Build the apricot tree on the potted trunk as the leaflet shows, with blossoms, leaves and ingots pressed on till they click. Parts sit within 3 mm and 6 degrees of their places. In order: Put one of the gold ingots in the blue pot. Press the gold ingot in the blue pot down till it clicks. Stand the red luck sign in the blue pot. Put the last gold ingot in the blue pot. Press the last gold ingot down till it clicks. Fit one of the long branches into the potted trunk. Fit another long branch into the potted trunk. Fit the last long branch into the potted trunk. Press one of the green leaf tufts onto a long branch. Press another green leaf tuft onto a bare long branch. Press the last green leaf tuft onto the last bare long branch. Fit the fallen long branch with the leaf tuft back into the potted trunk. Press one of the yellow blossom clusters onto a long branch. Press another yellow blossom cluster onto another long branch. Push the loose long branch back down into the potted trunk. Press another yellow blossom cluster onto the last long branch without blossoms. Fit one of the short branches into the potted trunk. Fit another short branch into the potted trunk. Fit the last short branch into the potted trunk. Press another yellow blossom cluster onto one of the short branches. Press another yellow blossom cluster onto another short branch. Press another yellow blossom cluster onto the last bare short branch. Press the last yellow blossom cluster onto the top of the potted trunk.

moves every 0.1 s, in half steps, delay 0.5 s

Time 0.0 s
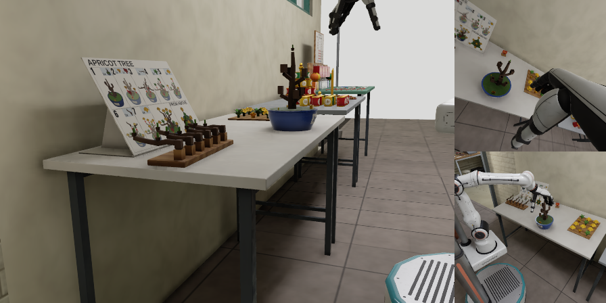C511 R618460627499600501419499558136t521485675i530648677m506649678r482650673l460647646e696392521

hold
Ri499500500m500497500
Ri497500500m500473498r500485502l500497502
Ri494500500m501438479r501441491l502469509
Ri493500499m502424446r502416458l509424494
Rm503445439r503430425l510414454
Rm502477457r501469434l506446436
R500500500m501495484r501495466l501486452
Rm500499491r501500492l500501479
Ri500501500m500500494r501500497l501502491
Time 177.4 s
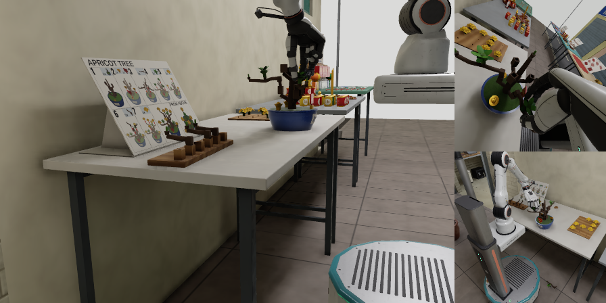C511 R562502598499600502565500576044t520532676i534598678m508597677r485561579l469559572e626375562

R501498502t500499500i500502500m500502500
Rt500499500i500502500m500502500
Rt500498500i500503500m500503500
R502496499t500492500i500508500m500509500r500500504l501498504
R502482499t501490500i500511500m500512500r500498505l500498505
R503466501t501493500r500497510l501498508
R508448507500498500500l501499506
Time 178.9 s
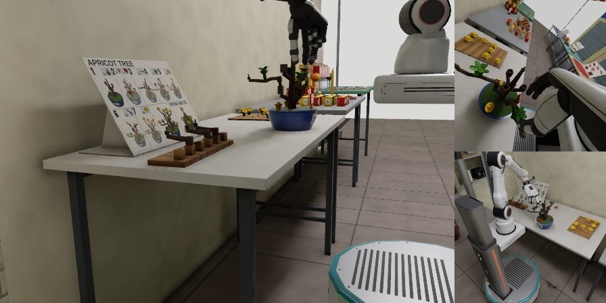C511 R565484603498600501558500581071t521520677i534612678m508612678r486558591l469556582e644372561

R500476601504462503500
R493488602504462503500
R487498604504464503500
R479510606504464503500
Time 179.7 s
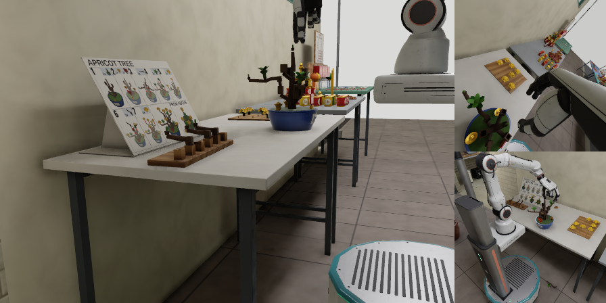C511 R568466643497600498506502600071t521520677i533612678m508612678r486557594l470555584e654372557

R485528587506468506500
R486530577505468504500
R487534567503470505500
R490538563503472505500
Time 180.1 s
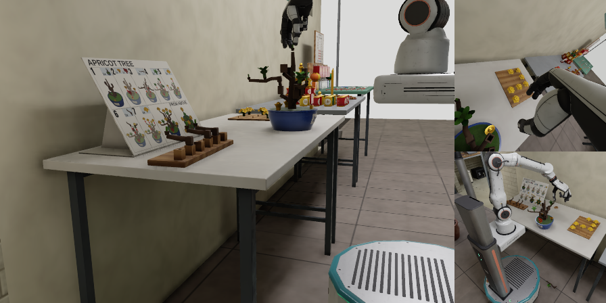C511 R562472669497600496473503596071t521520677i533612678m508612678r486557594l470555584e642372568

R491544558503472505500
R489550554502470503500
R489560554500468504500
R488572557500466504500
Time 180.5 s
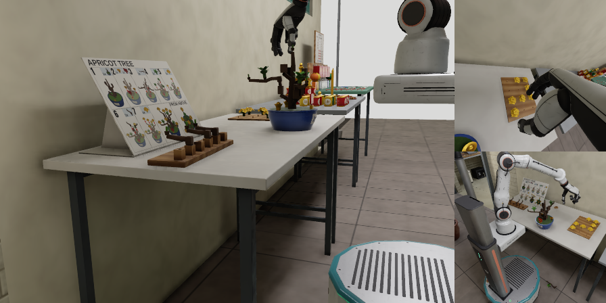C511 R559477684497600496452502588071t521520677i533612678m508612678r486557594l470555584e635376583

R487584558500464504500
R486590556500464504500
R487594555500464504500
R488598553500464504500
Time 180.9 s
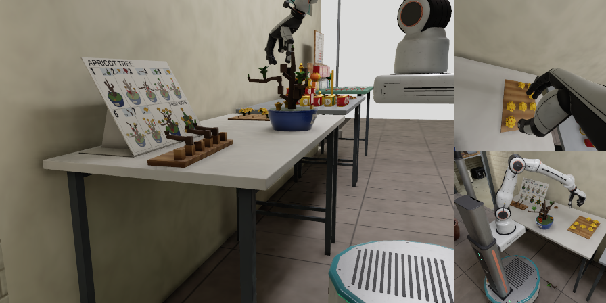C511 R556489698498600495431502572071t521520677i533612678m508612678r486557594l470555584e629383598

R490598552501464506500
R493590545501466506500
R498578538500472504500
R500556525501480502500
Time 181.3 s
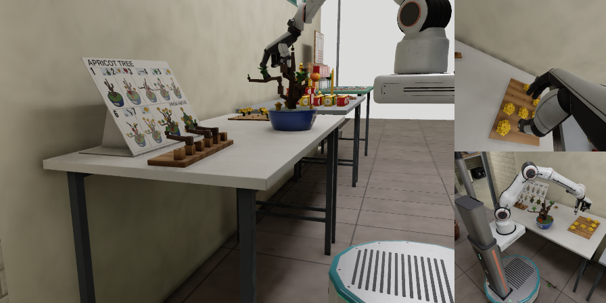C511 R553505709499600494415502553071t521520677i533612678m508612678r486557594l470555584e624399619

R501534513501488502500
R502512503
R503502501
hold
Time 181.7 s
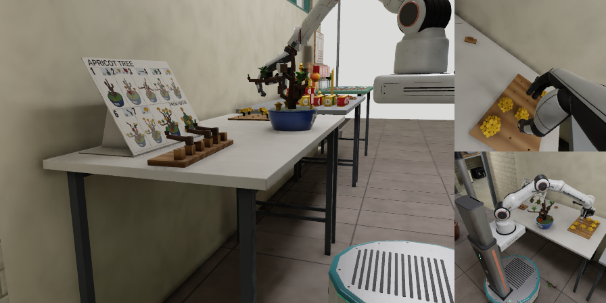C511 R551526720499600493404501528071t521520677i533612678m508612678r486557594l470555584e621422635

hold
hold
R501498497
R500498496
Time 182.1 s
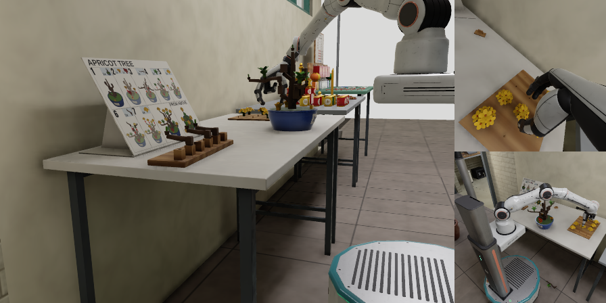C511 R552532723499600492402501520071t521520677i533612678m508612678r486557594l470555584e620428638

hold
R500496496
hold
hold
hold
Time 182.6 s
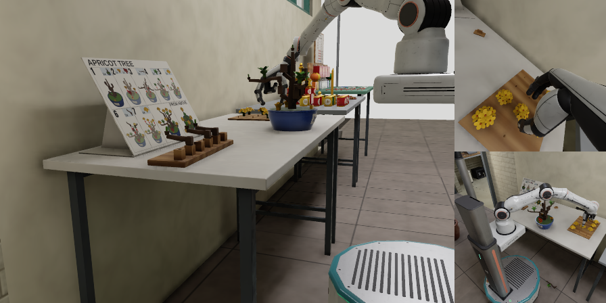C511 R551532723499600493402500521071t521520677i533612678m508612678r486557594l470555584e620428638

R503516498t500505500i500495500m500495500
R504534500
R504538500t500505500i500495500
R503530501t500504500i500495500m501496500
R502522499503500501500t500504500i500495500m501496500
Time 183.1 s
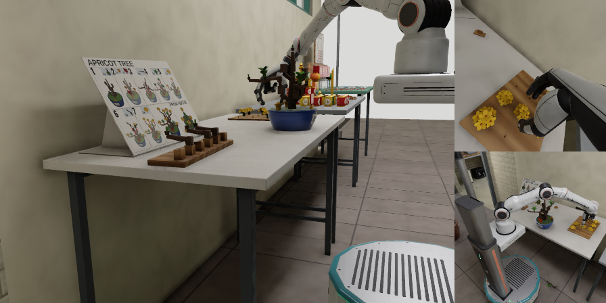C511 R551532723499600493402500521071t521520677i533612678m508612678r486557594l470555584e620428637

R501516497t500504500i500495500m500496500
R501510497t500504500i500495500m500496500
R501506497t500504500i500495500m500496500
R501502497t500504500i500495500m500496500
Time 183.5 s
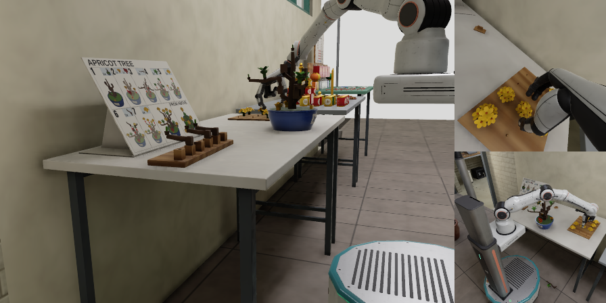C511 R552539723499600492402501521061t521525677i533607678m508607678r486557594l470555584e620432639

Rt500499500i501500500m500496500
Rt500501500i500499500m499500500
Rt500506499i500497500m500499500r500501499l500500499
Rt501512498i499495499m500497499r500500496l500501497
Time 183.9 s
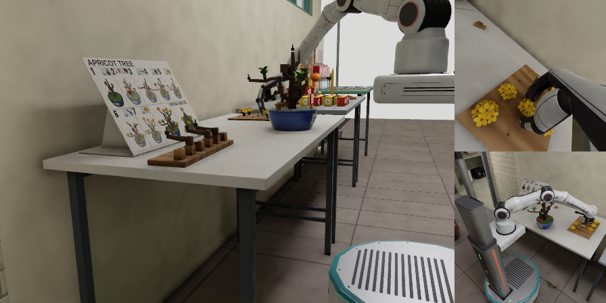C511 R552543723499600493402500521049t521530677i533600678m509601678r486557594l470555584e620434639

Rt501514497i499494498m500495498l501501496
R501494497t501515497i499492498m500493498r500500496l501501496
R501482497t502523494i499488497m500489496r500500496l501501497
R503466496t502526494i499487497m500488496r500501496l501501497
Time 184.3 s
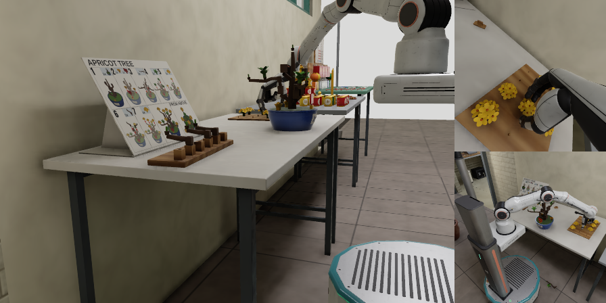C511 R552543723499600494402500521048t521530677i534599678m509600678r486557594l470555584e620434639

R506448490500502500500t502527494i498486497m499487496r500501496l500501497
R513436479500504500500r500501496l500501497
R525430458500508500500r500501496l500501497
R533430440497512499500r500501496l500501497
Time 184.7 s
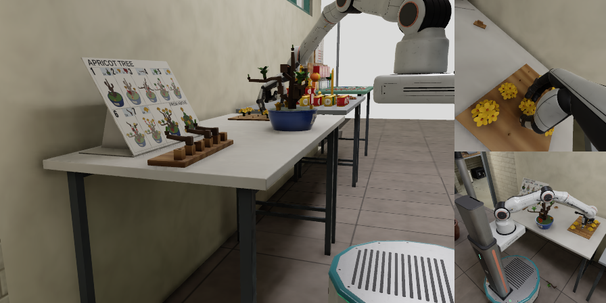C511 R552542723499600494402500521044t522533676i534598678m509599677r486557588l470557579e620433639

R540432429497514499500
R544438423497514499500t502526493m500486496r499502498l500501498
R545444422497514499500
R546446419496516497500
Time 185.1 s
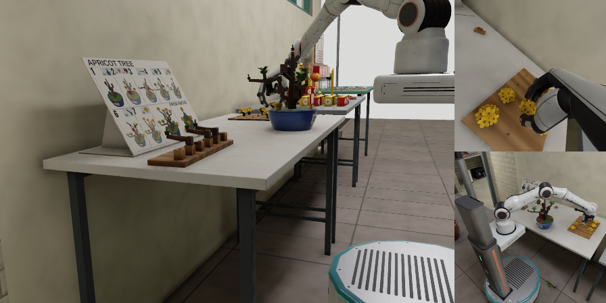C511 R555529718498600494403499524043t522534676i534596678m508599677r486558583l470558575e622418633

R547446416495516498500r500502499
R545448417496514500500
R546450419497514499500
R546450419496516497500
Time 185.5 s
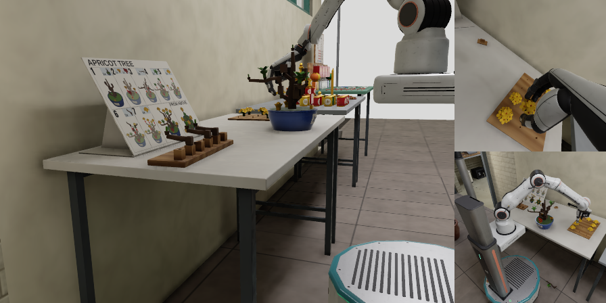C511 R563517705497600494406499534043t522534676i534596678m508599678r486559580l469559573e629397618

R546452419496516497500
R547452416495514498500
R547452416495514498500
R546454419496514497500
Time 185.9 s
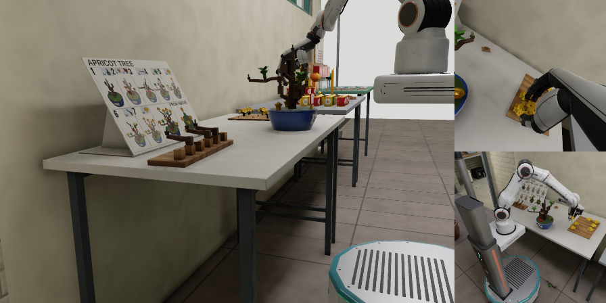C511 R573506687495600494411498546043t522534676i534596678m508599678r486561580l469560572e637381599

R544456423496514497500
R540458429497512499500
R530468447497508499500
R516482468495504498500t501526493
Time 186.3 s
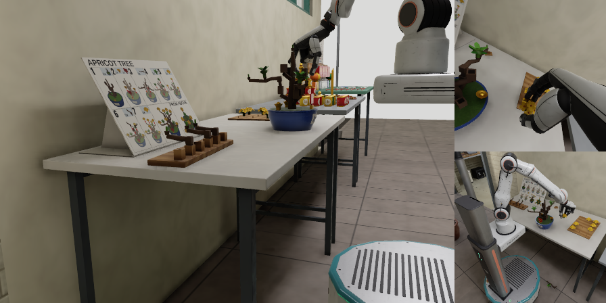C511 R583496669494600493418498557043t522534676i534596678m508599678r486561580l469560572e645373575

R507492487
R502498499496500497500
hold
hold
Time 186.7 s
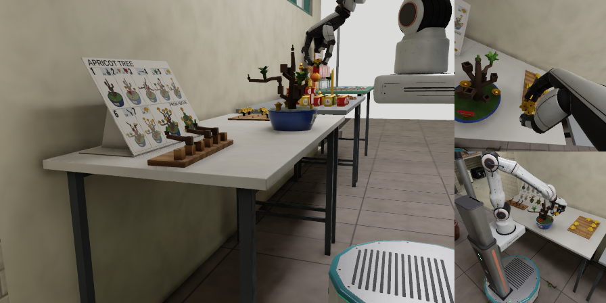C511 R593486653492600495424498565043t522534676i534596678m508599678r486561580l469560572e652372552

hold
hold
hold
R498500501
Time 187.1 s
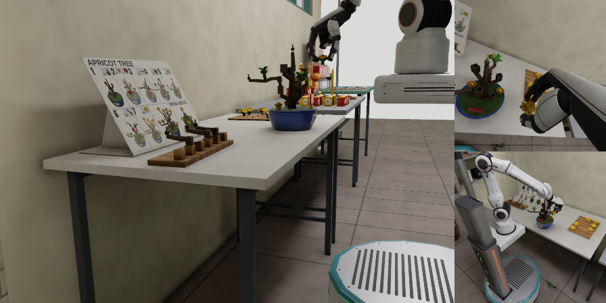C511 R594485650493599493425500567043t521534676i534596678m508599678r486561580l469560572e652372550

hold
hold
hold
R497506511500498500500
R492516523502494499500
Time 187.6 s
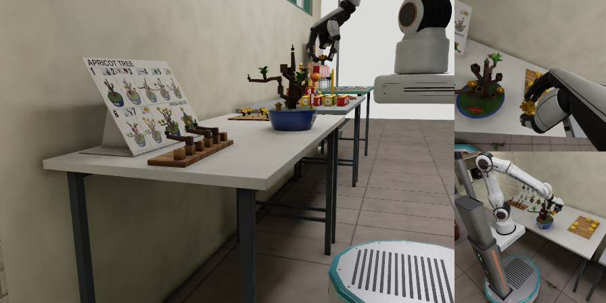C511 R594485650493599492425500566043t521534676i534596678m508599678r486561580l469560572e652372551

R484534541502490499500
R476548559503486501500
R471558571501484502500
R469560575503484501500
R470558577505484502500
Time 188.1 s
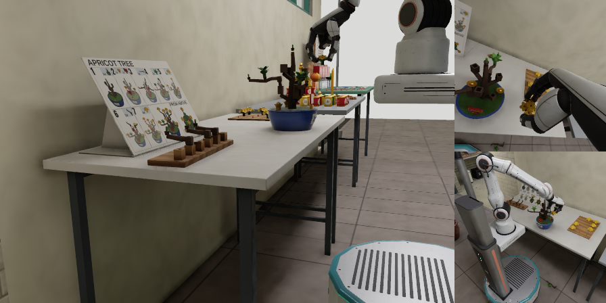C511 R593486652493599492424500565043t521534676i534596678m508599678r486561580l469560572e651372555

R468558578504484503500
R469556579504484503500
R469556579506484503500
R471554578506484503500
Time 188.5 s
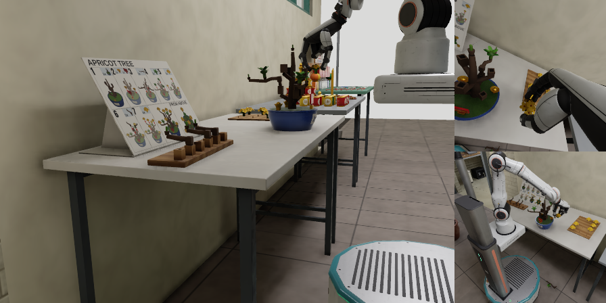C511 R588497665495600492417501556043t521534676i534596678m508599678r486561580l469560572e644374580

R471556578505484504500
R471556578505484504500t500526493m500486495
R472554580505484502500
R474550576505486502500
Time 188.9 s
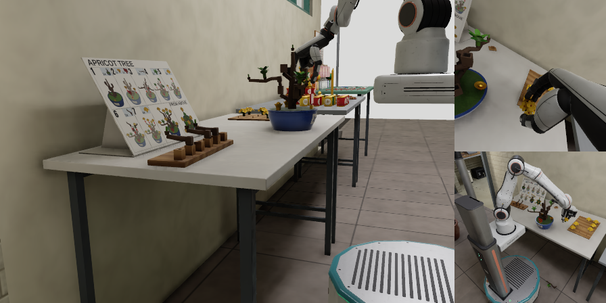C511 R581510683496600492411500545043t521534676i534596678m508599678r486561580l469560572e637384603

R477546568505486504500
R483534551505490504500
R490518531504494503500
R496504514
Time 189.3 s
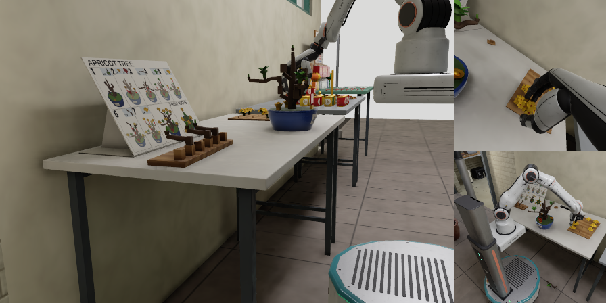C511 R574523700496600493405499532043t521534676i534596678m508599678r486561580l469560572e632400622

hold
R502496499
hold
hold
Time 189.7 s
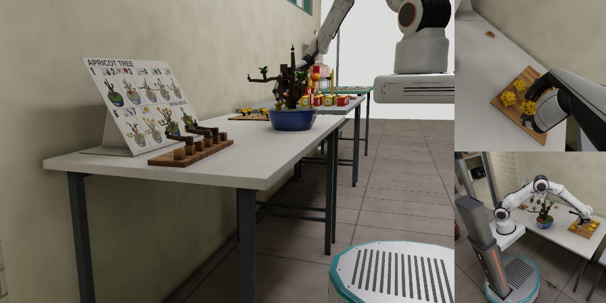C511 R569533714496600494403498523043t520534676i534596678m508599678r486561580l469560572e629413633

hold
hold
R501496497
Rt502526493
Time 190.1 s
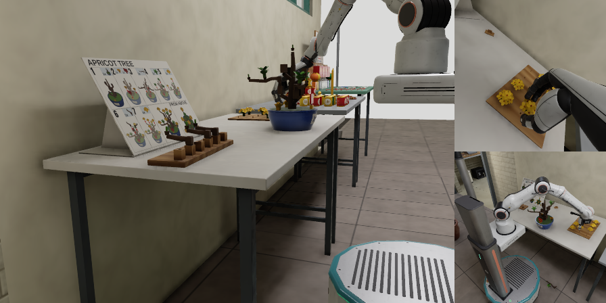C511 R569533715496600495403497523043t520534676i534596678m508599678r486561580l469560572e629414633

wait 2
R503510496500502500500
R503522496
R501528497500502500500
R501524497501504502500
R501522497
R503520496
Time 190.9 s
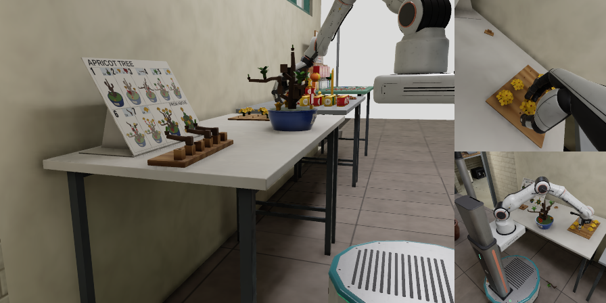C511 R569534715496600495403497523043t520534676i534596678m508599678r486561580l469560572e629414633

R501510497
hold
hold
Rt503526493
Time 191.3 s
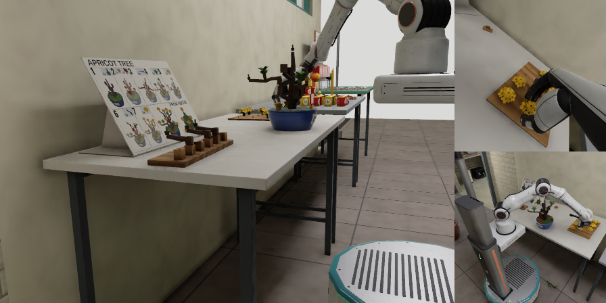C511 R569540715495600495403497525043t520534676i534596678m508599678r486561580l469560572e629417635

hold
R502502499
R502506499
R501508497
R501504497
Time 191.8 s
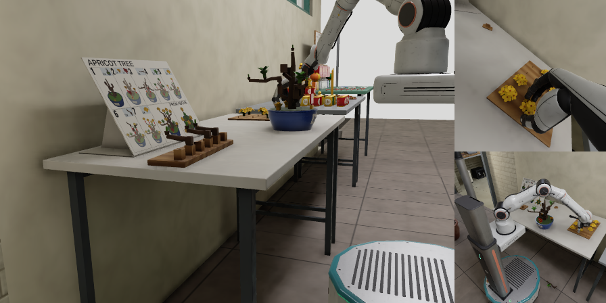C511 R569541715495600495403496525043t520534676i534596678m508599678r486561580l469560572e629418635

R501500497
hold
hold
Rt501513498i499494499m500493498
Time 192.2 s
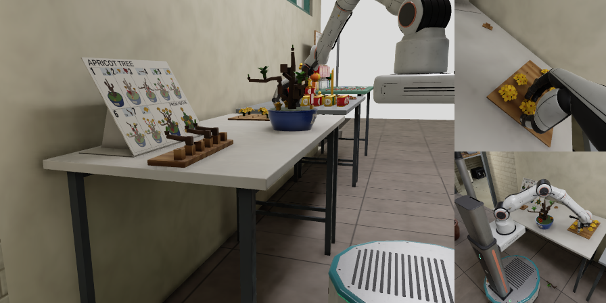C511 R569543715495600495403497525043t521534676i534596678m508599678r486561580l469560572e629419636

Rt499500500i500499500m500499500
Rt500499500i500501500m500501500
R501500497t500499500i500502500m500502500
Rt500499500i500502500m500502500
Rt500498500i500503500m500502500
Rt500492500i500510500m500508500r500497504l501497503
Rr500496505l500498504
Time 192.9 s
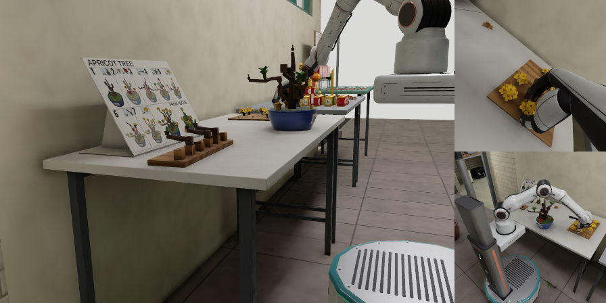C511 R569543715495600495403496525045t521532677i534597678m508600678r486561580l469560572e629419636

Rt500495500m500505500r500497509l501497508
Rr500499506l500499505
hold
Rr500500503l501500502
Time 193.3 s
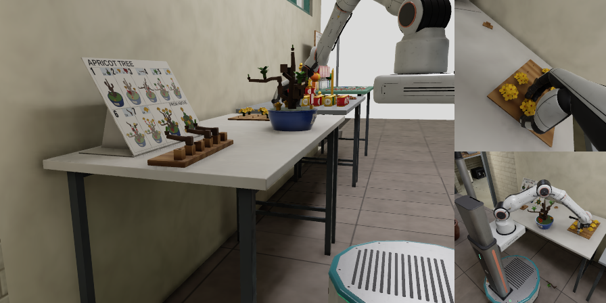C511 R569544715495600495403496525053t521529677i534602678m509604678r486560580l469559573e629419636

Rr500500503l501500502
Rr500500503l501500502
Rr500500503l500500503
hold
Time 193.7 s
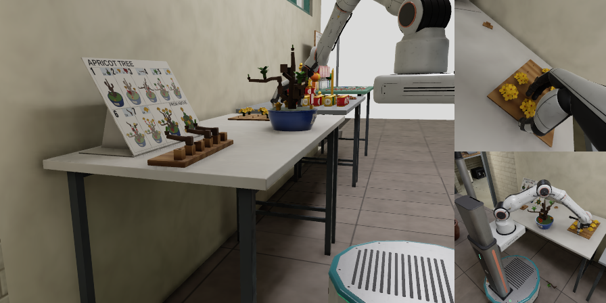C511 R569544715495600495403496525064t521524677i534608678m509609678r486557589l469556580e629419636

hold
R501480497
R502464499
R504456500497504499500
R506462499491508500500
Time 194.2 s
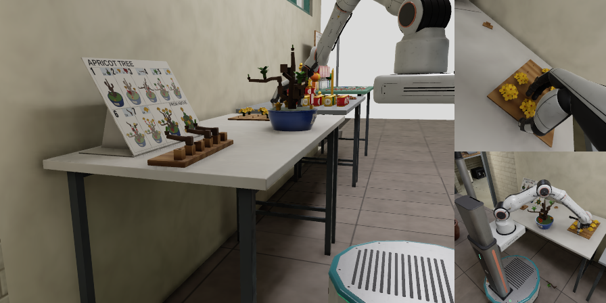C511 R569544715495600495403496525064t521523677i534608678m509609678r486557593l469556584e629419636

R507464501483516503500
R511470499477522504500
R512474498475526505500
R512478498474526503500
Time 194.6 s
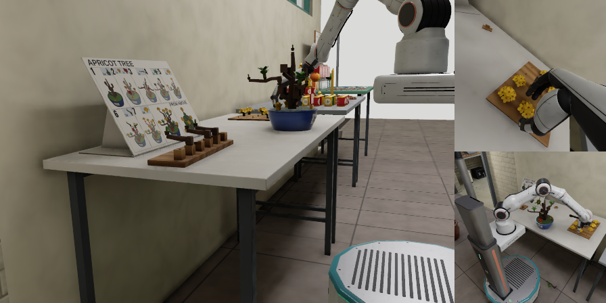C511 R570537715495600493404497527064t521523677i534608678m509609678r486557594l469556584e629415634

R514480497472526504500
R514484497472526504500
R514486497474526503500
R514488497474526503500
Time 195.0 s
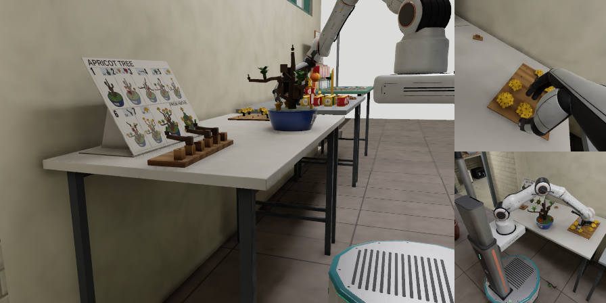C511 R572531714489597478410500544064t521523677i534608678m509609678r486557594l469556584e632414634

R516488496474528503500
R516490496474528503500
R515490494474526503500
R516492496474526503500
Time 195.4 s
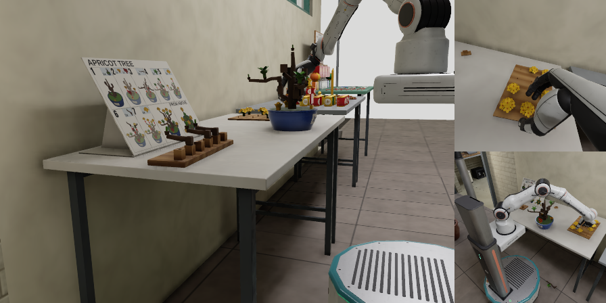C511 R574527713480590461421509560064t521523677i534608678m509609678r486557594l469556584e634415635

R516490496474526503500
R515492494474524503500
R517492493474524503500
R517494493474526503500
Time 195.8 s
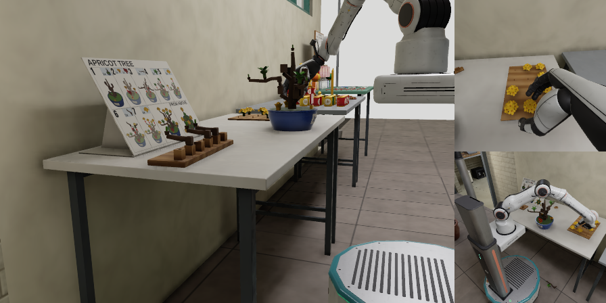C511 R577525712470581450433519572064t521523677i534608678m509609678r486557594l469556584e637416636

R517492493473526501500
R516494491471526502500
R517494493474524503500
R517496490474524503500
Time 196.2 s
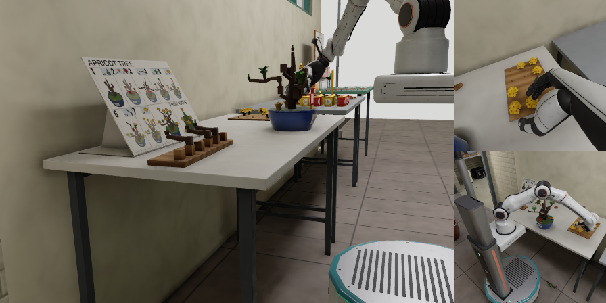C511 R579523711457569442447533578064t521523677i534608678m509609678r486557594l469556584e640416637

R517494490473524501500
R517496490471526502500
R517496490471524502500
R517496490471524502500
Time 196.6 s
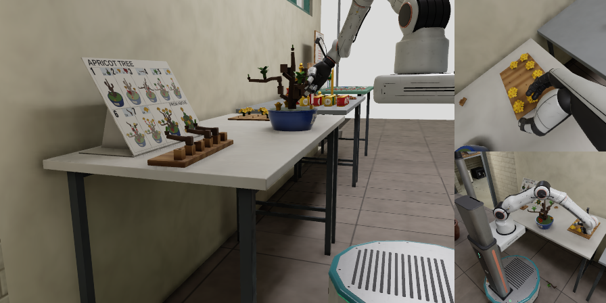C511 R582522709443555439463549579064t521523677i534608678m509609678r486557594l469556584e643416637

R519498489473524501500
R520498486473524501500
R520496486473524501500
R520498486471524502500
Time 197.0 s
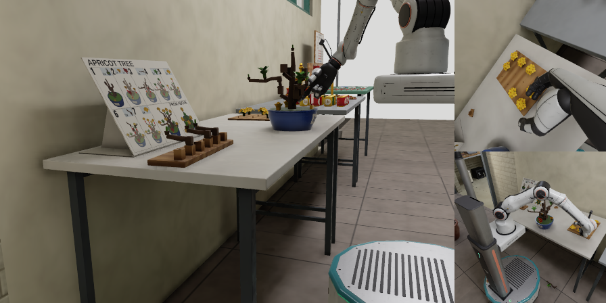C511 R586520707429539441478567571064t521523677i534608678m509609678r486557594l469556584e646415636

R522500485471524502500
R523500485470524501500
R525498484470522501500
R525500484471522502500
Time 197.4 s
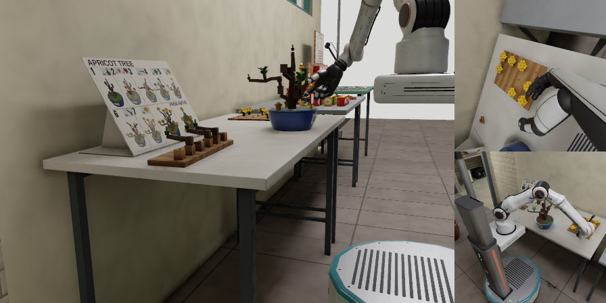C511 R589519706419528448489579561064t521523677i534608678m509609678r486557594l469556584e649413635

R527502483471522502500
R530504481473522501500
R530504481475520500500
R530506481476518502500
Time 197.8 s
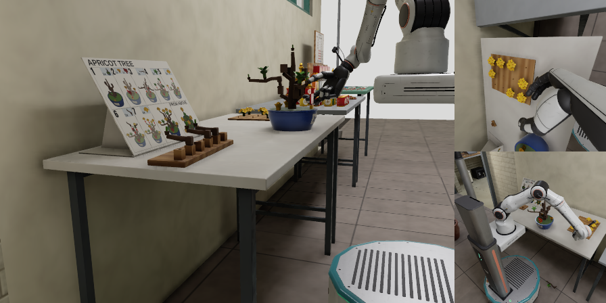C511 R594519703409515461498592540064t521523677i534608678m509609678r486557594l469556584e652411634

R528506484480514502500
R523504487485510502500
R516502488488506500500
R511502491491506500500
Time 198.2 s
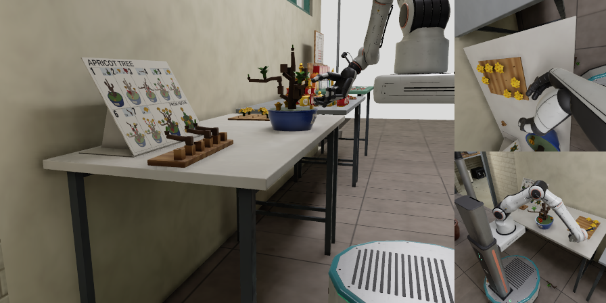C511 R600520701404508474502597522064t521523677i534608678m509609678r486557594l469556584e656409633

R510500494493506499500
R508500493496504500500
R504500495497502499500
hold
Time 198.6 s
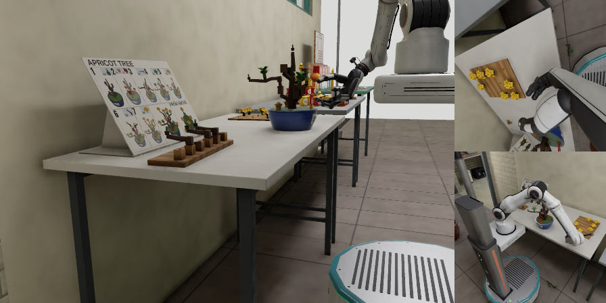C511 R605521698402504483503600509064t521523677i534608678m509609678r486557594l469556584e659409632

hold
hold
hold
hold
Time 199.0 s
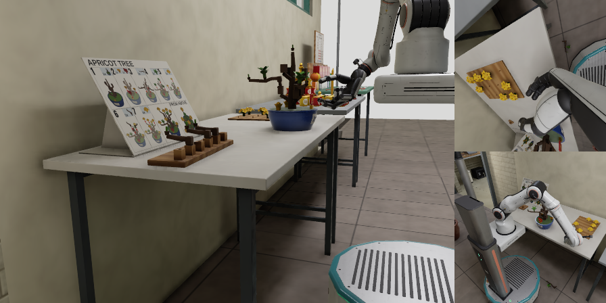C511 R607521698401504486503600505064t521523677i534608678m509609678r486557594l469556584e660409632

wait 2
R503500496498502501500
R504500495497504502500
R506500494496504500500
R504500495496502500500
R503500496496502500500
R503500496497502499500
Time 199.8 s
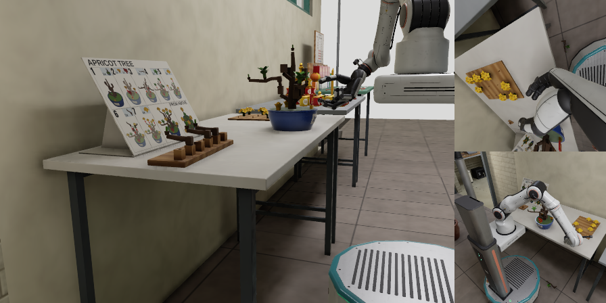C511 R607521698401504486503600505064t521523677i534608678m509609678r486557594l469556584e660409632

R504498495497502499500
R505498497
R505500497498502501500
R504500495496504500500
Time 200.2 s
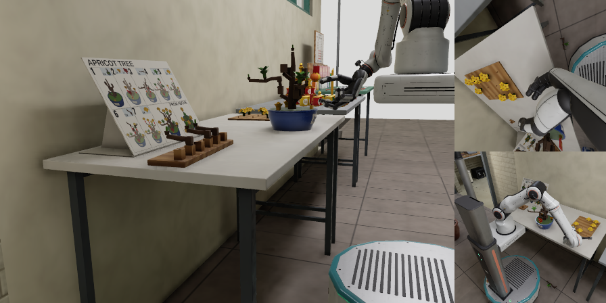C511 R608522697401503489503600500064t521523677i534608678m509609678r486557594l469556584e661409632

R504500495496504500500
R504498495496502500500
R506500494496502500500
R506500494496504500500
